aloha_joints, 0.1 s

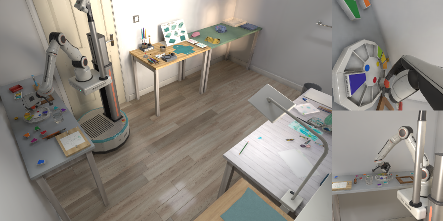R joints -29 27 111 -87 66 57, 604 76 49, -11 -62 -77, 98 -18 1, 14, tips 21 43 176, 22 91 177, 9 64 89, -15 61 79, -31 60 72. Torso joints 508. Base. Camera 939 1868 1196, -58 -51 -64, -66 75 0
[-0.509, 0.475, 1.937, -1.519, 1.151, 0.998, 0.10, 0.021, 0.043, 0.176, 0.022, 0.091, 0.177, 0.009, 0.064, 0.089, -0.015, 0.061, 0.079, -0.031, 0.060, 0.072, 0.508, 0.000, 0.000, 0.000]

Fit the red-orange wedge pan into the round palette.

[-0.516, 0.498, 1.928, -1.534, 1.168, 1.003, 0.00, 0.021, 0.054, 0.173, 0.023, 0.082, 0.175, 0.009, 0.064, 0.090, -0.015, 0.062, 0.079, -0.030, 0.059, 0.072, 0.508, 0.000, 0.000, 0.000]
